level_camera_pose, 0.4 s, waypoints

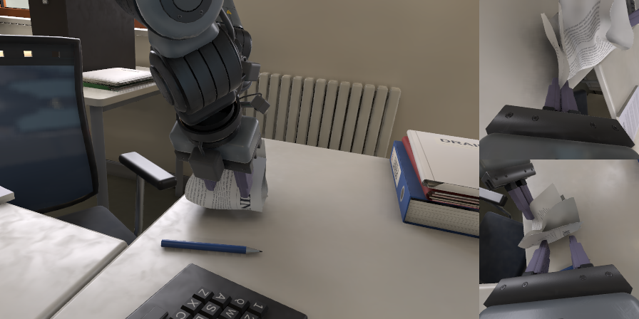R 0 213 461, 18 81 56, 95 0 -31, 40. L -31 266 582, -10 73 -67, -79 -47 -39, 6. Base. Camera 291, 3 36 93, 100 -7 0
R500553365518581556595500469040 L492567396490573433421453461006 B500500500

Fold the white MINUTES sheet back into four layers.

R502551373511593536595500469040 L492567396490573433421453461007
